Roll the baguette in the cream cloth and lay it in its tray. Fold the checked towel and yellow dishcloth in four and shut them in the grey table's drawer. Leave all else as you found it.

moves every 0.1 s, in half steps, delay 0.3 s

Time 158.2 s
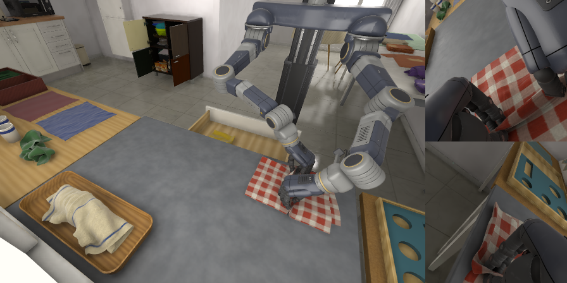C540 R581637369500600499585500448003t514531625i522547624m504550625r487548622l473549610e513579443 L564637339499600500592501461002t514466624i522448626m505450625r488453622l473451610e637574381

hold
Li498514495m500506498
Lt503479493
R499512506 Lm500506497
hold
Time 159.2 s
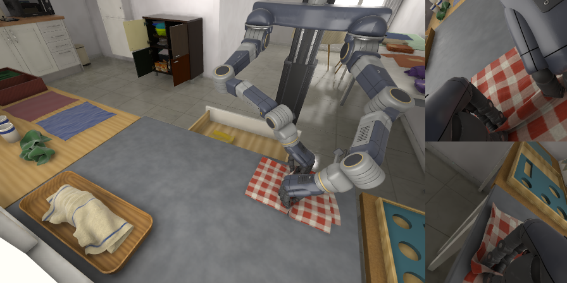C540 R581637369500600499585500448002t515532624i525547625m505549625r487548622l473549610e513579443 L564637339499600500592501460001t514466624i523451625m504451625r488453622l473451610e638574381

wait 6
L504510500
R499510506 L504508500
R499500506 L504500500
R500488504 L506486501
R500464504t502523492m500494497e493480497 L505462502m500507497e514476493
R499436506e489468495 L505434504
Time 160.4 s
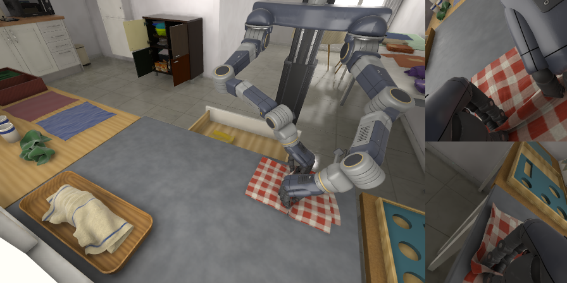C540 R581637369500600499585500448002t515532624i525547625m505549625r487548622l473549610e513579443 L564637339499600500592501461000t514466624i524450626m505451625r488453622l473451610e638574381

R500414509e488458492 L504410506
R502402510e488450492 L503398508
R502396514e487446494 L503394512
R503396519e488448497 L503394517
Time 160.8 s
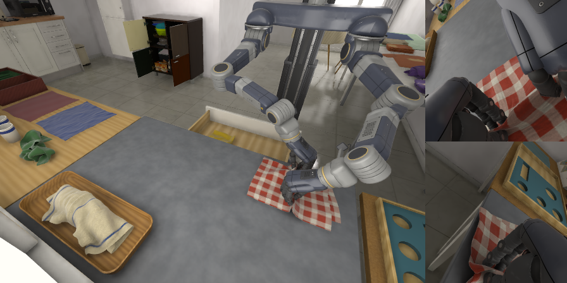C540 R580630369500600500585500448001t515533624i525547625m504549625r487548622l473549610e511574443 L565630339500600500592501460000t514465624i524451625m504450626r488453622l473451610e642569379

R505404528e486452502 L506400525
R507414538e483460508 L508410536
R506438540e485470509 L509432539
R506460536 L507458534
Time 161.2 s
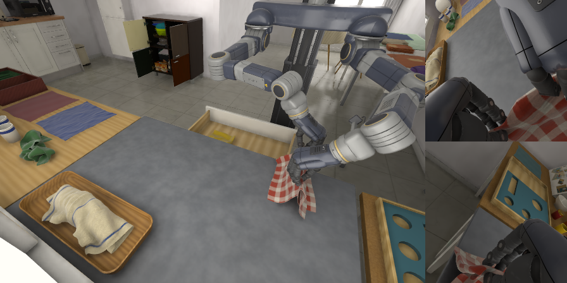C540 R581608371500600500585500448000t515533624i525547625m504549625r487548622l473549610e508563442 L565608341500600500592500460000t514465624i524451625m504450626r488453622l473451610e647559378

R503482523 L504478521
R500494509
hold
hold
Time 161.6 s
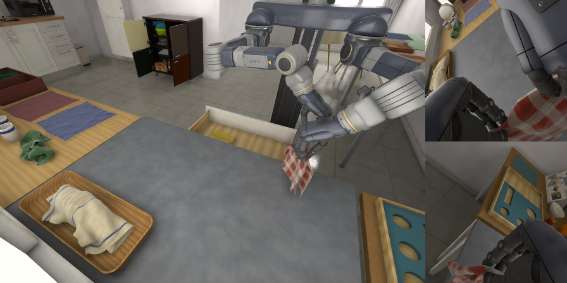C540 R582594379499600500585500448000t515533624i525547625m504549625r487548622l473549610e504555444 L567594349500600500592500460000t514465624i524450625m504450626r488453622l473451610e653553378

hold
hold
L501498503
hold
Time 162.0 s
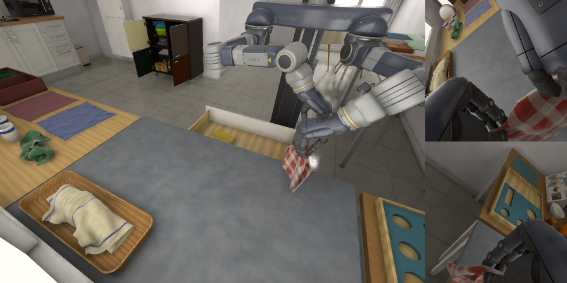C540 R582593379500600500585500448000t515533624i525547625m504549625r487548622l473549610e504555444 L567593350500600500592500461000t514465624i524451625m504450626r488453622l473451610e653552378

hold
hold
hold
hold
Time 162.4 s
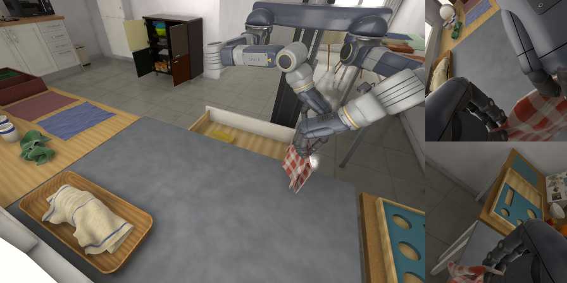C540 R582593380500600500586500448000t515533624i525547625m504549625r487548622l473549610e504555444 L567593350500600500592500461000t514465624i524451625m504450626r488453622l473451610e654552378

hold
hold
hold
hold
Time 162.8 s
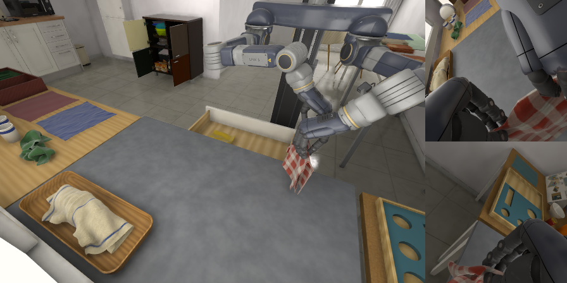C540 R582593380500600500585500448000t515533624i525547625m504549625r487548622l473549610e504555444 L567593350500600500592500461000t514465624i524451625m504450626r488453622l473451610e654552378

hold
hold
hold
hold
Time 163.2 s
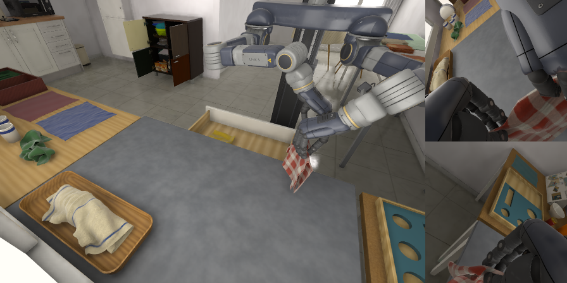C540 R582593380500600500585500448000t515533624i525547625m504549625r487548622l473549610e504555444 L567593350500600500592500461000t514465624i524451625m504450626r488453622l473451610e654552378

hold
hold
hold
hold
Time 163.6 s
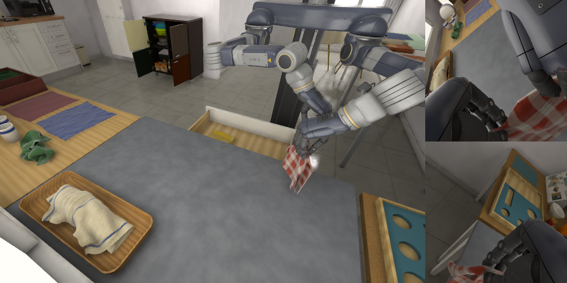C540 R582593380500600500585500448000t515533624i525547625m504549625r487548622l473549610e504555444 L567593350500600500592500461000t514465624i524451625m504450626r488453622l473451610e654552378

Re503516499
Re511540494
Re518564495
Re525568494
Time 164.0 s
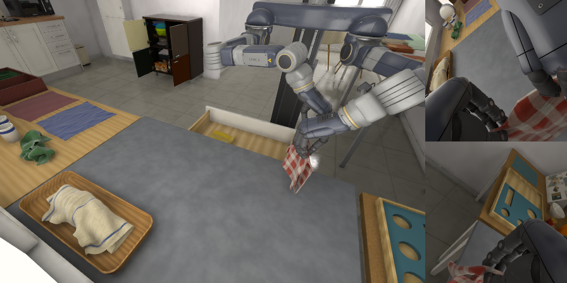C540 R582593380500600500585500448000t515533624i525547625m504549625r487548622l473549610e504555444 L567593350500600500592500461000t514465624i524451625m504450626r488453622l473451610e654552378

Re528566495
Re533562495
Re536554494
R501500513e524542500 L501498513
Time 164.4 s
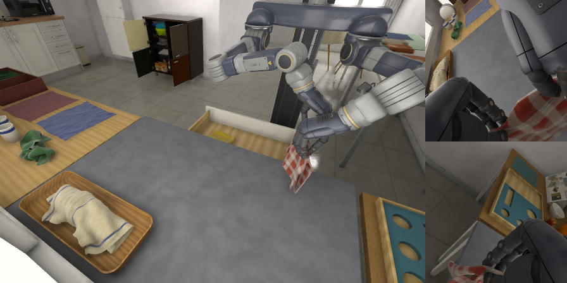C540 R582593380500600500586500448000t515533624i525547625m504549625r487548622l473549610e507567443 L567593350500600500592500461000t514465624i524450625m504450626r488453622l473451610e654552378

R500500529e505528509 L500498529
R501498555 L500500553
R500500581 L499500581e533500504
R500502601 L499500598e539496507
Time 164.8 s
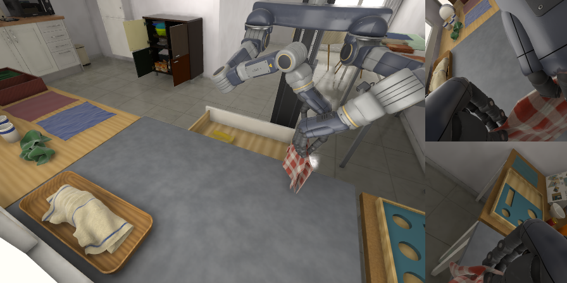C540 R583593381500600500585500448000t515533624i525547625m504549625r487548622l473549610e514578442 L567593351500600500592500461000t514465624i524451625m504450626r488453622l473451610e654552378

R502502608 L502500608
R505504610 L505504610
R510506610 L508508609e525496507
R512512609 L510512608e525492507
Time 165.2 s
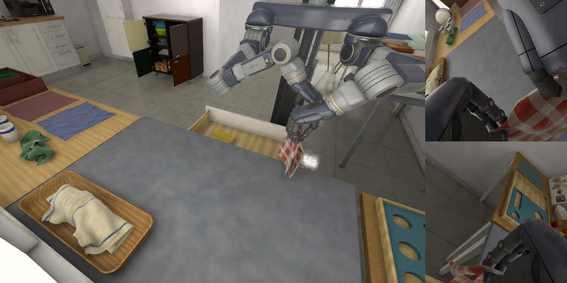C540 R583593399500600499585500448000t515533624i525547625m504549625r487548622l473549610e509584448 L567593369500600500592500461000t514465624i524450625m504450626r488453622l473451610e662552379

R518518607 L516516606e521492507
R519530594 L517530593m500508496
R516546575e501540542 L516546575
R514568550e501550560 L514568550
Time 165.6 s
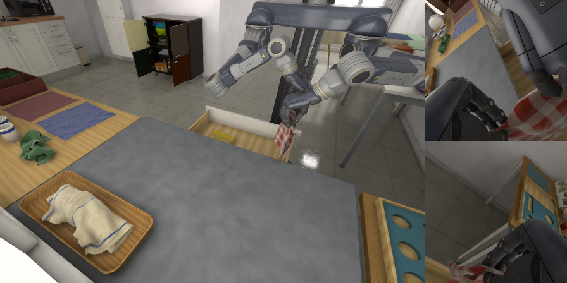C540 R585596422500600499585500448000t515533624i525547625m504549625r487548622l473549610e506591457 L569596392500600500592500461000t514465624i524450625m504450626r488453622l473451610e669551381

R510588526e506562579 L510590526
R507598514501500498500e509564596 L505600513499500497500
R505600509499500497500e509554605 L503600508498500495500
R496594509496500494500e502536611 L496594509495500491500
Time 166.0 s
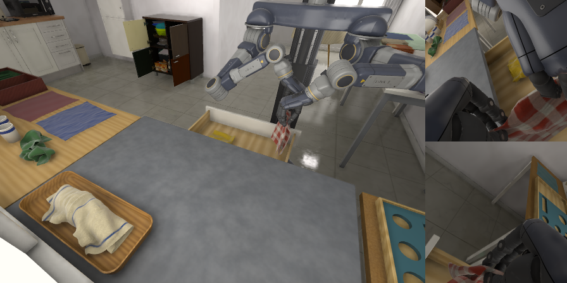C540 R589608436500600500585500448000t515533624i525547625m504549625r487548622l473549610e506600466 L573608406500600500592500461000t514465624i524450625m503450626r488453622l473451610e672554382

R486586511495500491500e486514612 L486584511492500488500
R471576515493500490500 L471572515491500485500
R457568522493500490500 L457564522491500485500
R447564529495500491500 L448560527491500485500
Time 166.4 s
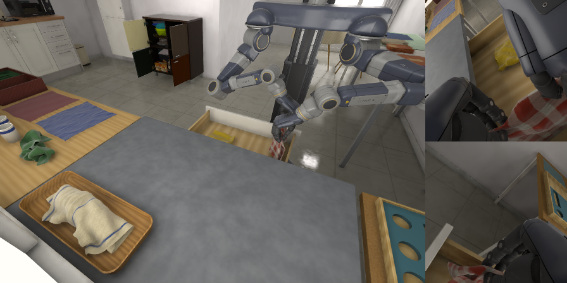C540 R589629438503600499585496448000t515533624i525547625m504549625r487548622l473549610e508611488 L573629408505600498592495461000t514465624i524450625m503450626r488453622l473451610e669562382

R444560532496500489500 L446558528493500486500
R441558533496500489500 L443554529492500488500e396518506
R439554532495500491500e464430556 L440550530491500487500
R439550534495500491500e473436545 L439546532491500485500
